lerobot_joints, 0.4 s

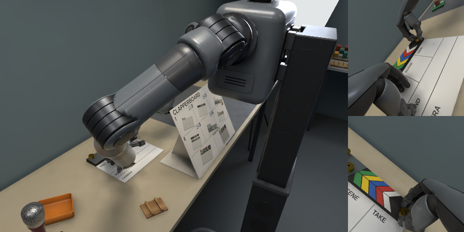R joints 69 26 -123 83 17 -48 128, 535 -28 36, -1 2 -100, 100 -2 -1, 16, tips 16 29 123, 25 62 124, 6 61 124, -14 43 56. L joints 33 58 -91 93 -12 -19 84, 458 170 20, 0 0 -100, -85 53 0, 36, tips 17 -20 123, 26 -73 125, 6 -73 124, -13 -40 66. Torso joints 854. Base. Camera -115 779 711, 41 -77 -49, -87 -49 4
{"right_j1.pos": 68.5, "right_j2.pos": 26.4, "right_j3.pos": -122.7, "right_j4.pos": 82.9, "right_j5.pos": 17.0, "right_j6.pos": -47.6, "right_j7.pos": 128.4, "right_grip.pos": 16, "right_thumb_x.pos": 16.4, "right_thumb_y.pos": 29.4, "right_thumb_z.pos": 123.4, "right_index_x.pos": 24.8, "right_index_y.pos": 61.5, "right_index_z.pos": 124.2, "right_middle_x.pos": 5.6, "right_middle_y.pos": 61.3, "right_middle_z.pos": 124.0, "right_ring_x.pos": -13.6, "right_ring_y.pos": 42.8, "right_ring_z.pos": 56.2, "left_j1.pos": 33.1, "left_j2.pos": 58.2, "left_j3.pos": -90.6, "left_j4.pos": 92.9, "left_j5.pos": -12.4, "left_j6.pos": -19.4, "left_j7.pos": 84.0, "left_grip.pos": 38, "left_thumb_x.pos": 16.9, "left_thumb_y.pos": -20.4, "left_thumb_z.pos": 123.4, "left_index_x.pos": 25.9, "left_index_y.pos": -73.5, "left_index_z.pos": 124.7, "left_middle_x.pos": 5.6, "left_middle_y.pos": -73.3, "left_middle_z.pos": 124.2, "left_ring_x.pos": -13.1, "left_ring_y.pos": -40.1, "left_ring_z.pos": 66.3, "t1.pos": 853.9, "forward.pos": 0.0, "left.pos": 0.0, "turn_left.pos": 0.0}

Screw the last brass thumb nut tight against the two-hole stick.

{"right_j1.pos": 61.4, "right_j2.pos": 11.8, "right_j3.pos": -107.4, "right_j4.pos": 67.1, "right_j5.pos": 44.4, "right_j6.pos": -78.5, "right_j7.pos": 145.0, "right_grip.pos": 1, "right_thumb_x.pos": 18.9, "right_thumb_y.pos": 45.2, "right_thumb_z.pos": 118.5, "right_index_x.pos": 24.4, "right_index_y.pos": 56.0, "right_index_z.pos": 122.4, "right_middle_x.pos": 5.6, "right_middle_y.pos": 55.1, "right_middle_z.pos": 121.4, "right_ring_x.pos": -13.4, "right_ring_y.pos": 42.2, "right_ring_z.pos": 56.7, "left_j1.pos": 32.9, "left_j2.pos": 57.6, "left_j3.pos": -90.9, "left_j4.pos": 91.8, "left_j5.pos": -12.3, "left_j6.pos": -19.2, "left_j7.pos": 83.9, "left_grip.pos": 35, "left_thumb_x.pos": 16.9, "left_thumb_y.pos": -20.9, "left_thumb_z.pos": 123.9, "left_index_x.pos": 26.0, "left_index_y.pos": -70.4, "left_index_z.pos": 124.4, "left_middle_x.pos": 5.6, "left_middle_y.pos": -73.4, "left_middle_z.pos": 124.5, "left_ring_x.pos": -13.2, "left_ring_y.pos": -40.1, "left_ring_z.pos": 66.5, "t1.pos": 852.8, "forward.pos": 0.0, "left.pos": 0.0, "turn_left.pos": 0.0}
